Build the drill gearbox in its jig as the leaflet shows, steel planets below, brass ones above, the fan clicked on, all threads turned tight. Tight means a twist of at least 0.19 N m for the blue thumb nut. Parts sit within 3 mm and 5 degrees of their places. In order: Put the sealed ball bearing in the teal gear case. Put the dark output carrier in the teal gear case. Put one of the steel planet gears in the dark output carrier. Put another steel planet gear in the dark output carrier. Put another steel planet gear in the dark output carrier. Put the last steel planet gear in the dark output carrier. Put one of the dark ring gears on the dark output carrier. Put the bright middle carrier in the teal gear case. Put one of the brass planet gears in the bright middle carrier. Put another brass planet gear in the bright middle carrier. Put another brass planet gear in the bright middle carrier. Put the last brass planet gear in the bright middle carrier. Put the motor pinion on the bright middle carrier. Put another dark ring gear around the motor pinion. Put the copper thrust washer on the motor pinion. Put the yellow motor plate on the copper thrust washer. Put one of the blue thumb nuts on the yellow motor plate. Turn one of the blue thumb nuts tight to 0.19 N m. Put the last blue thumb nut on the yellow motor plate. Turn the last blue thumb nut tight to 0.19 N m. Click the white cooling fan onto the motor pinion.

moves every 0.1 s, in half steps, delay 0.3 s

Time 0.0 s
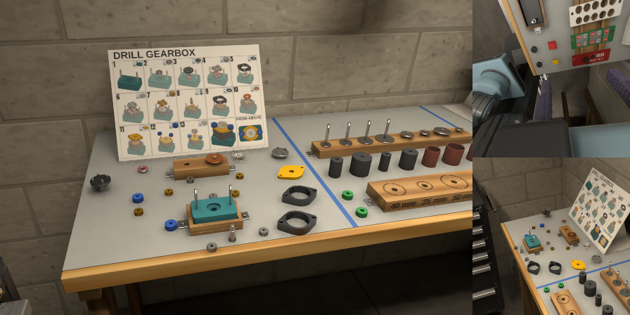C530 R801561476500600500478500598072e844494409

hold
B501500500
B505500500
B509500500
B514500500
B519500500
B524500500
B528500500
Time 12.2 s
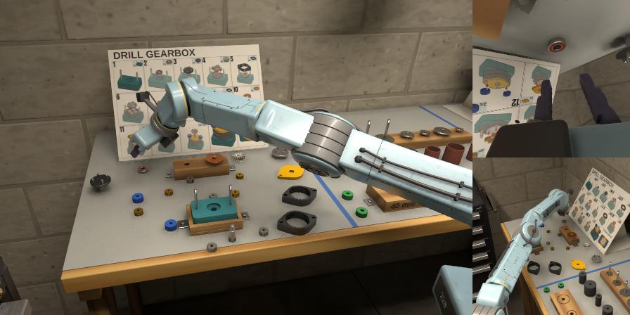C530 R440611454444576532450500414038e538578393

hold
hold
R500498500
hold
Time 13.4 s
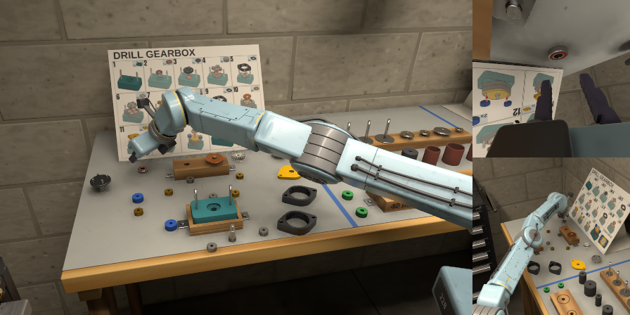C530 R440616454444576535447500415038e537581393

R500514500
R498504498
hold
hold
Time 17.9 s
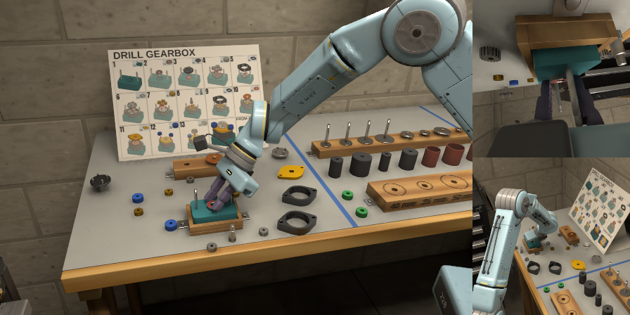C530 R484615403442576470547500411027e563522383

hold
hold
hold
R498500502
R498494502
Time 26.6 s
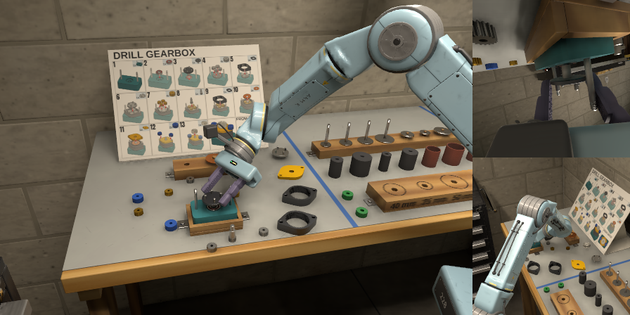C530 R483611404438553442569500427045e566531400

R500510500
R500506500
R500502500
hold
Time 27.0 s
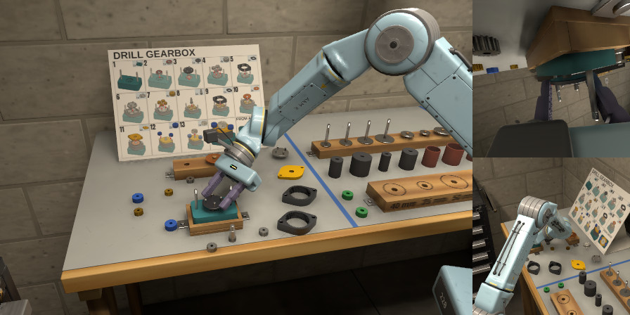C530 R483614404439554442569500427045e565532401

hold
hold
R500500500500500500510
R500500500500500500506
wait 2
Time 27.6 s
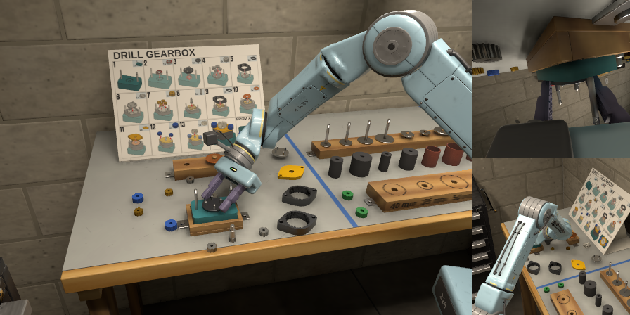C530 R483615404439554442569500427045e565533401

hold
R500498502
R500492502
R500482502
R500466500
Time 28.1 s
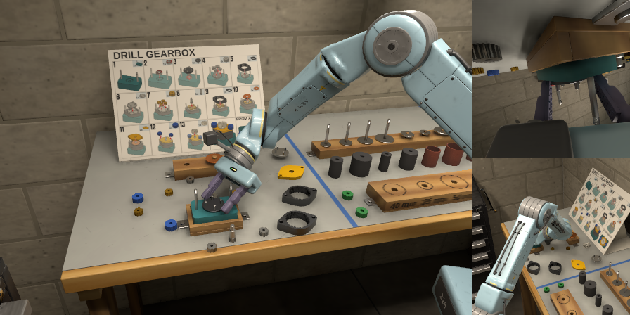C530 R483615404439554442569500427051e565533401

R500446500
R498438506504496496475
R491448515513486489500
R484466525522476479500
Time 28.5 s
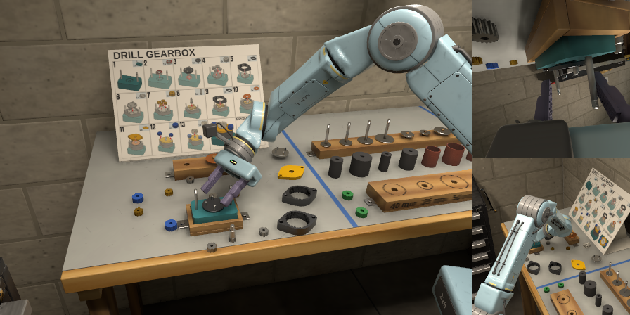C530 R483609404439554442569500427051e566531400

R481488535532468474500
R479498541538462473500
R479506541540462475500
R479512543544462479500
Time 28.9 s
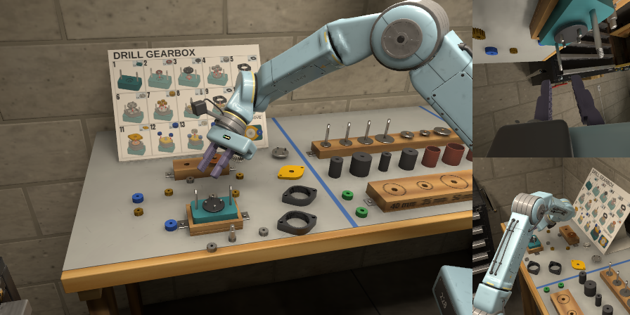C530 R481600408449564442575500434027e565528396

R479516545547460481500
R476522548553454482500
R474528552561450484500
R474534554565448491500
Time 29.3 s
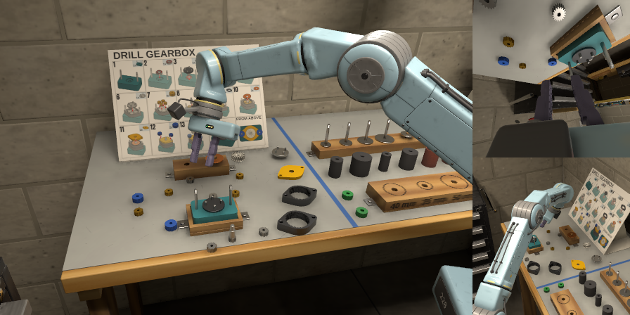C530 R476600418482589458593501462026e554541395

R476534552562450498500
R481530547552458502500
R485526535542466503500
R488524523528476504500
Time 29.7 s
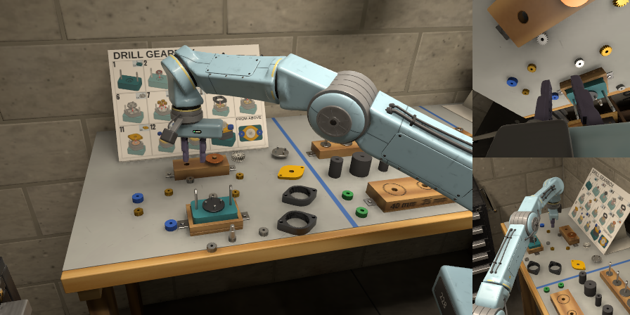C530 R471606430500600499600500499026e543557391

R493516512516488503500
R498510506
R500504500502498502500
hold
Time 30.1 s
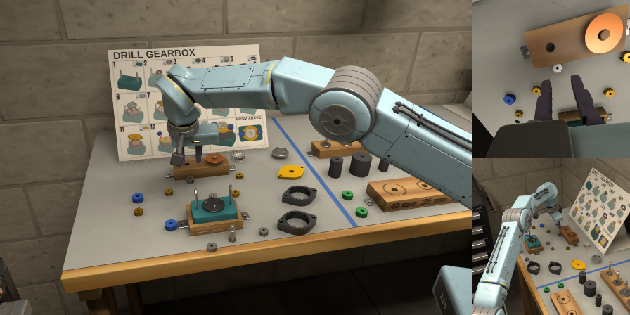C530 R468611437495597525598500521026e541553384

hold
R500506500
R500514500
R500528498500498500500
